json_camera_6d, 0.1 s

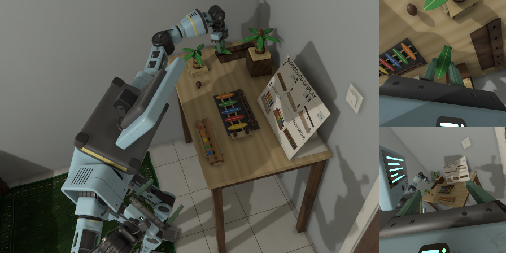R -77 212 1093, 59 -59 54, 76 63 -14, 110. L 171 -421 1945, 17 68 71, 47 -69 55, 29. Base. Camera 1379, -10 -66 -74
{"right": {"position": [-0.077, 0.212, 1.093], "rotation": [0.259, -0.498, -0.827, 0.762, 0.632, -0.142], "gripper": 0.110}, "left": {"position": [0.171, -0.421, 1.945], "rotation": [-0.866, -0.239, 0.439, 0.470, -0.690, 0.551], "gripper": 0.029}, "base": [0.000, 0.000, 0.000]}

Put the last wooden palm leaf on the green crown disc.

{"right": {"position": [-0.077, 0.212, 1.093], "rotation": [0.262, -0.498, -0.827, 0.761, 0.633, -0.140], "gripper": 0.110}, "left": {"position": [0.166, -0.424, 1.950], "rotation": [-0.876, -0.224, 0.427, 0.451, -0.696, 0.559], "gripper": 0.000}, "base": [0.000, 0.000, 0.000]}
